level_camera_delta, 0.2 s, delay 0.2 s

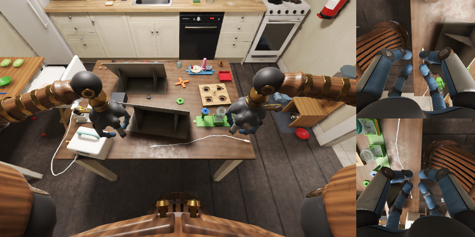R 267 610 342, 0 100 0, -71 0 -71, 26, tips 0 -23 179, 23 0 179, 0 23 179, -23 0 178. L -273 618 333, 0 100 -1, -70 1 71, 32, tips 0 26 179, 26 0 179, 0 -26 179, -26 0 179. Base. Head 0 57. Camera 939, 0 84 54, 100 0 0

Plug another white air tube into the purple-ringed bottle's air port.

R500500500500500500499t500500500i500500500m500500500r500500500 L500500500500500500501t500500500i500500500m500499500r500500500 B503419501 E499500
